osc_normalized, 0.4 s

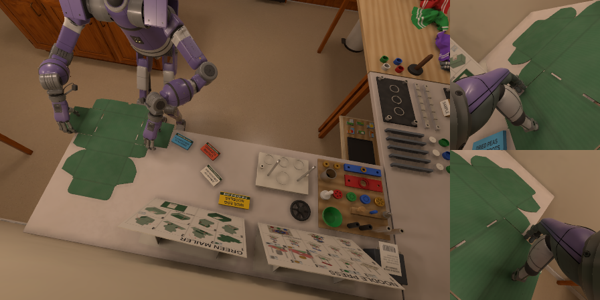R 523 -210 837, -7 -1 -100, 98 17 -7, 80, tips 15 -1 124, 21 95 125, 4 94 126, -12 95 122. L 535 209 838, -7 2 -100, -97 23 8, 80, tips 15 1 124, 21 -94 125, 5 -94 125, -12 -95 122. Base. Camera 987 593 1826, -42 -2 -91, -16 99 5

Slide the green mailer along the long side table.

[0.068, 0.004, 0.100, -0.009, -0.003, 0.038, -0.64, 0.000, 0.000, 0.000, 0.000, 0.000, 0.000, 0.000, 0.000, 0.000, 0.000, 0.000, 0.000, 0.048, 0.042, 0.093, -0.003, -0.009, 0.028, -0.63, 0.000, 0.000, 0.000, 0.000, 0.000, 0.000, -0.008, 0.004, -0.004, 0.000, 0.000, 0.000, 0.000, 0.000, 0.000]
